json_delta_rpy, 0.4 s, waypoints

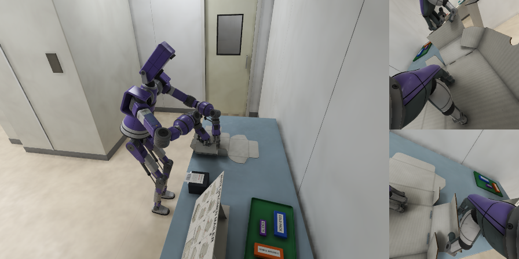R 464 -149 120, -15 8 -99, 86 -47 -17, 31, tips 16 15 107, 16 79 107, 6 43 74, -10 40 66. L 520 41 16, 1 -1 -100, -22 98 -1, 87, tips 15 3 125, 21 -98 126, 3 -99 125, -12 -100 122. Base. Camera 675 -1299 995, -19 82 -54, 98 20 -4

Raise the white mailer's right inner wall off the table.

{"right": {"position": {"x": -1.8, "y": 55.5, "z": 0.5}, "rotation": {"roll": -0.2, "pitch": 0.3, "yaw": 15.1}, "grip": 0.31, "thumb": {"thumb_x": -0.4, "thumb_y": 0.0, "thumb_z": -0.3}, "index": {"index_x": -0.2, "index_y": -1.0, "index_z": 0.4}, "middle": {"middle_x": 0.2, "middle_y": 0.0, "middle_z": 0.3}, "ring": {"ring_x": 0.0, "ring_y": -0.4, "ring_z": 0.0}}, "left": {"position": {"x": -3.3, "y": 3.7, "z": -14.0}, "rotation": {"roll": 0.4, "pitch": 0.8, "yaw": -0.2}, "thumb": {"thumb_x": -0.5, "thumb_y": -0.5, "thumb_z": 0.0}, "index": {"index_x": 0.0, "index_y": 1.0, "index_z": 0.0}, "middle": {"middle_x": 0.2, "middle_y": -1.6, "middle_z": 1.0}, "ring": {"ring_x": -0.1, "ring_y": -0.5, "ring_z": 0.0}}}
